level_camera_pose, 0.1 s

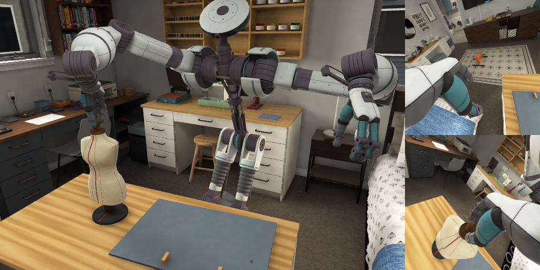R -411 326 1049, 0 100 -1, -1 1 100, 37, tips 21 29 153, 34 87 155, 9 87 154. L 404 326 750, -23 97 -3, -11 0 99, 76, tips 21 -10 154, 30 -106 155, 6 -106 155. Camera 754, -1 35 94, 100 2 0
R397581512500600499499501600037t500500500i500500500m500500500 L601581437477597497489500599076t500500500i500500500m500500500

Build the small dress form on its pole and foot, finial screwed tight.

R397581512499600499453500588037i499500500 L601581438477597497489500599076
